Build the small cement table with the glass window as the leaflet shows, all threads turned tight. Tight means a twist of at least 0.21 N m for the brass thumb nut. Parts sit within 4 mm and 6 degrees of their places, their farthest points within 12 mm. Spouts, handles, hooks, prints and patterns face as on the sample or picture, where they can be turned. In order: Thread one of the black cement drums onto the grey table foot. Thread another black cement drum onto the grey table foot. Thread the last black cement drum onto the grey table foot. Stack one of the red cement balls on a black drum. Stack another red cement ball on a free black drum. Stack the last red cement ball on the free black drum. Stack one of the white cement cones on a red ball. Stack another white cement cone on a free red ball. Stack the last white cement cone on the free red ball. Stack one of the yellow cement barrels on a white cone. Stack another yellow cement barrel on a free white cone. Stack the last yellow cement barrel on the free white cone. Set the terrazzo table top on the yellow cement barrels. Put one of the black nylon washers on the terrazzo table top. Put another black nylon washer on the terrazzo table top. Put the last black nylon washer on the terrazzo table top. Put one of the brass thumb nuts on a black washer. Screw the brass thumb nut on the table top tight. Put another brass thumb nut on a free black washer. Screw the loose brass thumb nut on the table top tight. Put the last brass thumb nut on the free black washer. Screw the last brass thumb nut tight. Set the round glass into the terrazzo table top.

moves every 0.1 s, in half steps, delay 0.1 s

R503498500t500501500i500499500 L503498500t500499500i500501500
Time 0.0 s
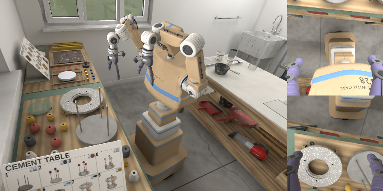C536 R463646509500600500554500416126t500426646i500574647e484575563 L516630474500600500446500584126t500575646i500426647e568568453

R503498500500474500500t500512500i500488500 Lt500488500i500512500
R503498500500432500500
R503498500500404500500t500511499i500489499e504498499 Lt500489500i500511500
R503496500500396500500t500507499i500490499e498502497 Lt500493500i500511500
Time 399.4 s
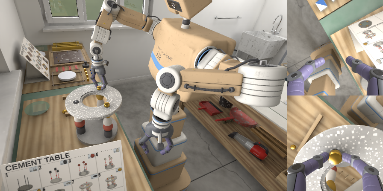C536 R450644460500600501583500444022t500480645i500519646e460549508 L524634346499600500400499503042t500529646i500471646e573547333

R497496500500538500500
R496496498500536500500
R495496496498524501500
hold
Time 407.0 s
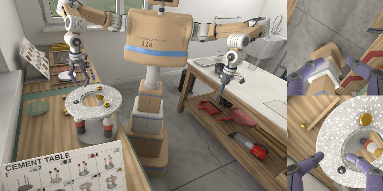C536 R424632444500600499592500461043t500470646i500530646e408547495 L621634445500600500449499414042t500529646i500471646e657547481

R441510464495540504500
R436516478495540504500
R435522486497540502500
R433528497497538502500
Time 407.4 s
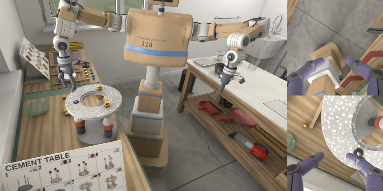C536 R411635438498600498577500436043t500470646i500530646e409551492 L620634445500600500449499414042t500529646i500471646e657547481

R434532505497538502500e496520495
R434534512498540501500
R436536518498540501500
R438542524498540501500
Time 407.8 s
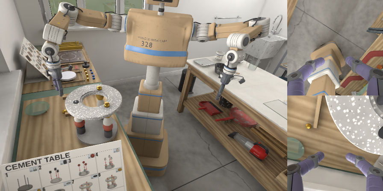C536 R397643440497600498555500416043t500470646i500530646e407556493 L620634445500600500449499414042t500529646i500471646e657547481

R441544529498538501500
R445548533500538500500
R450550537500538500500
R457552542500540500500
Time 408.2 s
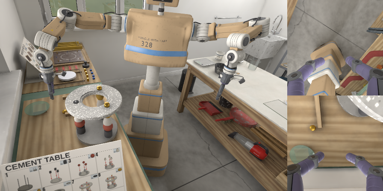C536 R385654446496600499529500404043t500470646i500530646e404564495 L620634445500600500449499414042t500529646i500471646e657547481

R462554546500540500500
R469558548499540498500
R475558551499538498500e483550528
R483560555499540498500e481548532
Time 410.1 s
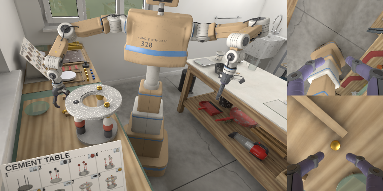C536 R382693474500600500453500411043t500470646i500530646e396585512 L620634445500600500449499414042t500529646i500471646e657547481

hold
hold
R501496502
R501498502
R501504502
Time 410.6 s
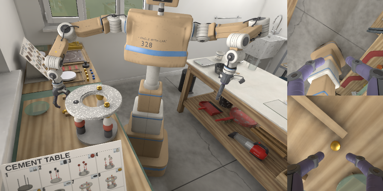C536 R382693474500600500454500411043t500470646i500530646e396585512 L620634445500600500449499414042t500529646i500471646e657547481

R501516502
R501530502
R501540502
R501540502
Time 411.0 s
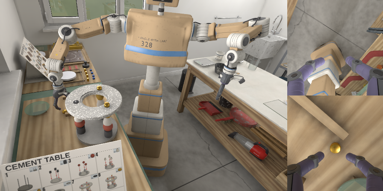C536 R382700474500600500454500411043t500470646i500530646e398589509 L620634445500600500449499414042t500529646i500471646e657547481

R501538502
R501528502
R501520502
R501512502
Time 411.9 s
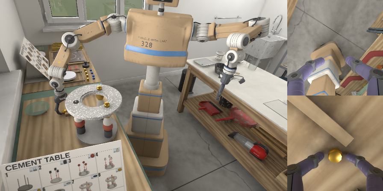C536 R382708474500600500454500411042t500470646i500529646e401596506 L620634445500600500449499414042t500529646i500471646e657547481

hold
Rt500505500i500496500
Rt500505500i500496501
Rt500505500
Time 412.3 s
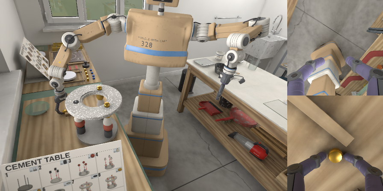C536 R382708474500600500454500411031t500477646i500524647e401596506 L620634445500600500449499414042t500529646i500471646e657547481

Rt500505500i500496500
Rt500502500i500495500
Rt500499500i500495500
Rt500504498i500494498
Rt500513495i500483493
Rt500521492i500473488
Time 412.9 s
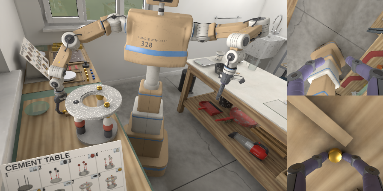C536 R382708473500600500454500411025t500479646i500521646e401596506 L620634445500600500449500414042t500529646i500471646e657547481

Rt500522491i500470486
hold
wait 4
R502486499500496500500
R502470496500492500500
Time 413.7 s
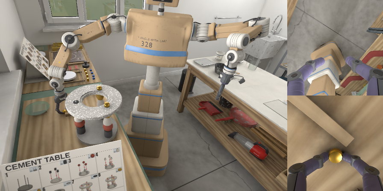C536 R382708474500600500454500411023t500481645i500520646e401595506 L620634445500600500449499414042t500529646i500471646e657547481

R502448483500484500500
R504428472500474500500
R506410461500468500500e493444488
R509404458500466500500e496442481
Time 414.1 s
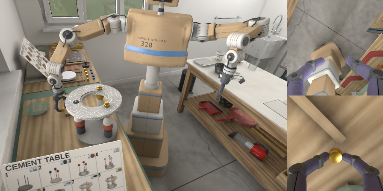C536 R382696469500600500467500405023t500481645i500520646e399586506 L620634445500600500449500414042t500529646i500471646e657547481

R512400456500466500500
R516402458500468500500
R521400457500468500500
R524402455503468500500
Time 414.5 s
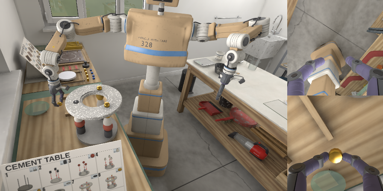C536 R385676459500600499491499400023t500481645i500520646e398575504 L620634445500600500449500414042t500529646i500471646e657547481

R528404454503468500500
R534408455500468500500
R541406455500466500500
R548412457500466500500
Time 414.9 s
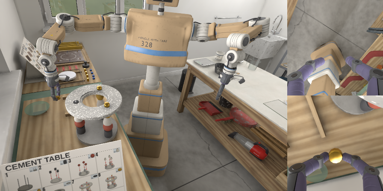C536 R391656449500600499515499401023t500481645i500520646e401566498 L620634445500600500449500414042t500529646i500471646e657547481

R560418453500466500500e540452453
R567428453500468500500e547448450
R577440453501470502500e553456448
R584454455500472500500e554462452
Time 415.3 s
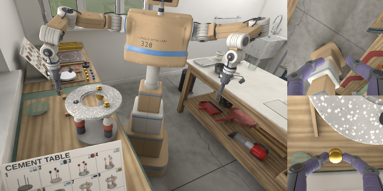C536 R403640439500600499539499408023t500481645i500520646e410556490 L620634445500600500449500414042t500529646i500471646e657547481

R584472462502478499500e553472458
R579482469502482499500
R557492480500490500500
R537496490
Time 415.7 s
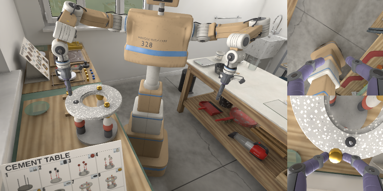C536 R420635430500600500553501415023t500481645i500520646e419551483 L621634445500600500449500414042t500529646i500471646e657547481

R516498498499498498500
hold
hold
hold
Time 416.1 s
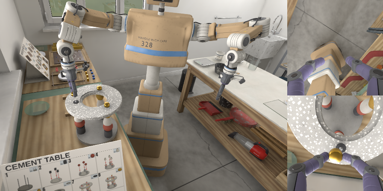C536 R423635429500600500554500416023t500481645i500520646e419551482 L620634445500600500449499414042t500529646i500471646e657547482

hold
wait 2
R499498506
hold
hold
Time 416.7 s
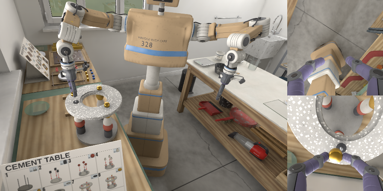C536 R423635429500600500554500416023t500481645i500520646e419551482 L620634445500600500449499414042t500529646i500471646e657547481

hold
R506502495
R512508486
R514516485
R511520492
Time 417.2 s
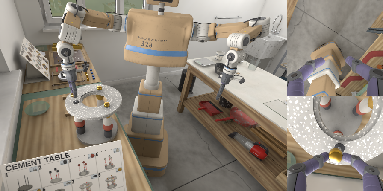C536 R425636427500600500554500416023t500481645i500520646e422553480 L620634445500600500449499414042t500529646i500471646e657547481

R506518498
R500514503
R498510504
R501508504
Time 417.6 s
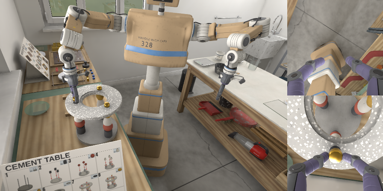C536 R425640426500600500554500416023t500481645i500520646e422555479 L621634445500600500449499414042t500529646i500471646e657547482

R501506504
R501504504
hold
hold
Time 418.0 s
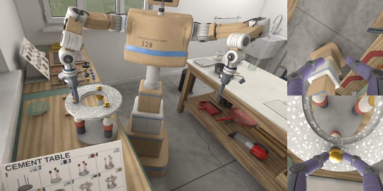C536 R425642426500600500554500416023t500481645i500520646e422556479 L620634445500600500449499414042t500529646i500471646e657547481

R501498504500540500500
R502498503500578500500
R502498503500596500500e506504495
R502498503500596500500
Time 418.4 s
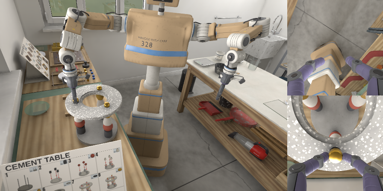C536 R425642426500600500520500402023t500481645i500520646e422557478 L620634445500600500449499414042t500529646i500471646e657547481

R502498503500596500500e508502494
R502498503500598500500
R502498503500598500500
R502498503500592500500
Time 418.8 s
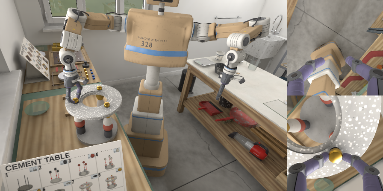C536 R426642426500600500444500417023t500481645i500520646e422559478 L620634445500600500449499414042t500529646i500471646e657547481

R502498503500556500500
R502498503500522500500
hold
hold
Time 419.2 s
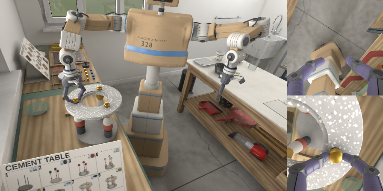C536 R426642426500600500425500434023t500481645i500520646e422560478 L620634445500600500449499414042t500529646i500471646e657547481

Rt500516494i500477491
Rt500505499i500492498
Rt500499500i500501500
Rt500497500i500503500
Rt500495500i500504500
Rt500493500i500505500
hold
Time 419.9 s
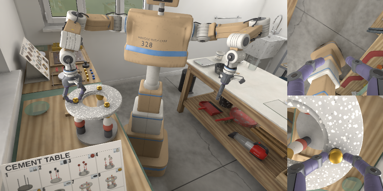C536 R426642426500600500425500434031t500476646i500525646e422560478 L621634445500600500449499414042t500529646i500471646e657547481

Ri500502500
hold
R498498504
R497496502500494500500
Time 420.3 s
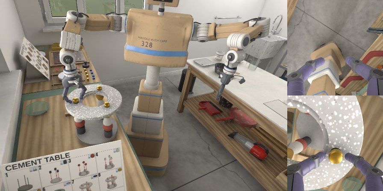C536 R426642426500600500425500434039t500472646i500527646e422560478 L621634445500600500449499414042t500529646i500471646e657547481

R497496502500456500500e509490496
R500498503500414500500
R500498503500394500500
R501498504500390500500
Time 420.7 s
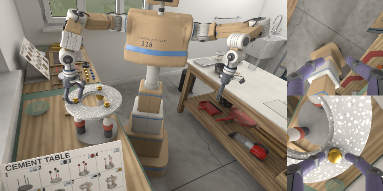C536 R425642426500600501476501403039t500472646i500527646e423558478 L621634445500600500449499414042t500529646i500471646e657547481

R501496504499388498500e509482498
R501498504500390500500
R500496503500392500500
R500496503500390500500e506502495
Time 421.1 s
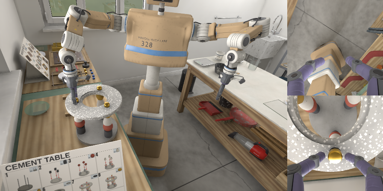C536 R426642426500600500554500416039t500472646i500527646e424554478 L621634445500600500449499414042t500529646i500471646e657547481

R500498503500390500500
R498500504500388500500e505504496
R501496504500390500500
R501496504500390500500e503502498
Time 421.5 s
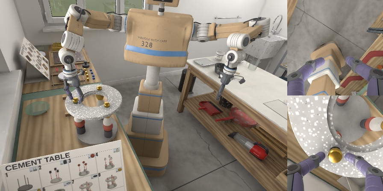C536 R426642426500600500598500481039t500472646i500527646e424553478 L620634445500600500449499414042t500529646i500471646e657547482

R501498504500392500500
R500498503500390500500e505508494
R500498503500390500500
R501498504500390500500e505508494
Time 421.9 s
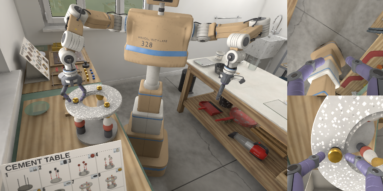C536 R425642426500600500587500548039t500472646i500527646e423554478 L621634445500600500449499414042t500529646i500471646e657547481

R501498504500390500500
R499498506500388500500e506502495
R500496503500390500500e508504494
R500498503500390500500e507510492
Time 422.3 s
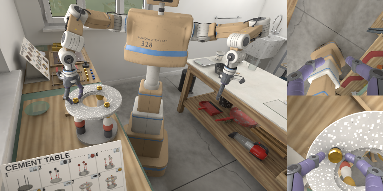C536 R426642426500600500525500597039t500472646i500527646e424554478 L621634445500600500449499414042t500529646i500471646e657547481

R501498504500390500500
R501498504500392500500e506500495
R500496503498390501500e505506494
R500498503500388500500
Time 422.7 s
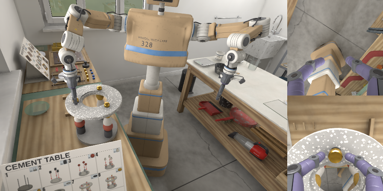C536 R426642426500600500440500580039t500472646i500527646e423554478 L621634445500600500449499414042t500529646i500471646e657547481

R500498503500390500500e506504495
R501496504500390500500
R499498506500388500500e505500496
R501496504500398500500
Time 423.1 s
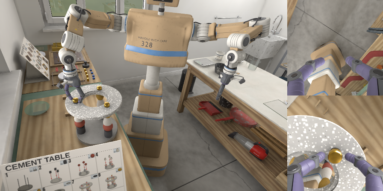C536 R426642426500600500402499521039t500472646i500527646e424553478 L621634445500600500449499414042t500529646i500471646e657547481

R500498503500436500500
R500498503500474500500
hold
hold
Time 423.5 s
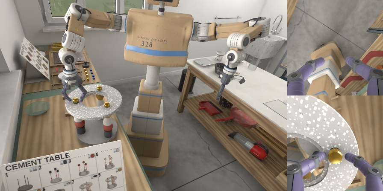C536 R426642426499600500400499492039t500472646i500527646e424552478 L621634445500600500449499414042t500529646i500471646e657547481

Rt500504500i500496500
hold
Rt500504500i500496500
Rt500504500i500496500
Rt500504500i500496500
